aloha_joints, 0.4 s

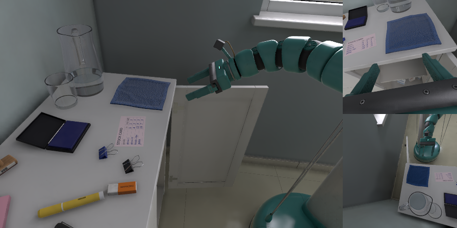R joints 71 -8 -30 32 3 -21 -77, 416 -512 866, 64 -55 -54, -65 -76 1, 90. Torso joints 802. Camera 820 -60 1237, -46 -63 -62, -82 57 4
[1.231, -0.142, -0.516, 0.551, 0.060, -0.370, -1.337, 0.82, 0.802]

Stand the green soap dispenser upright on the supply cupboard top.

[1.230, -0.145, -0.512, 0.548, 0.083, -0.363, -1.328, 0.82, 0.802]
